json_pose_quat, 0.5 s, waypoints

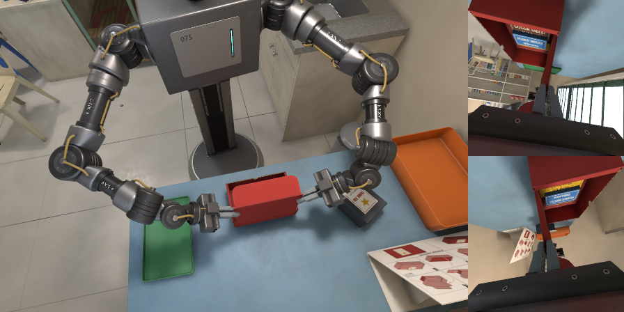R 587 -77 949, 12 86 -50, -99 12 -4, 5. L 614 142 949, -9 -86 -50, 99 -13 3, 4. Base. Camera 810 -105 1717, -48 10 -87, 31 95 -6
{"right": {"position": [0.587, -0.077, 0.949], "rotation": [0.383, -0.582, 0.641, 0.321], "gripper": 0.005}, "left": {"position": [0.614, 0.142, 0.949], "rotation": [0.341, 0.655, 0.565, -0.367], "gripper": 0.004}, "base": [0.000, 0.000, 0.000]}

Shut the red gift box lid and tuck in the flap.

{"right": {"position": [0.598, -0.077, 0.949], "rotation": [0.382, -0.581, 0.643, 0.321], "gripper": 0.000}, "left": {"position": [0.625, 0.140, 0.949], "rotation": [0.341, 0.654, 0.567, -0.367], "gripper": 0.000}}
